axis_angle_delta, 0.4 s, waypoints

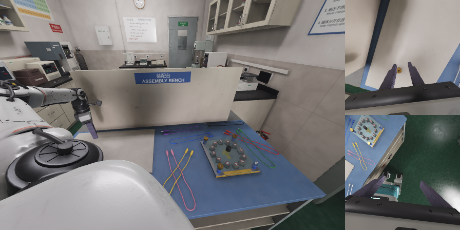R 335 -164 525, 0 0 -100, 0 -100 0, 128. L 55 784 102, 1 -1 -100, -1 -100 1, 40. Base. Head 54 32. Camera 123 72 575, 50 68 -53, 81 -59 0

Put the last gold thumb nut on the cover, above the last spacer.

right position: 0.1 0.0 0.0; rotation: -0.97 0.23 0.03 0.1
left position: -4.2 3.0 -3.4; rotation: 0.05 0.01 1.00 11.2
base: 0.0 0.0 0.0
head: -0.5 0.1
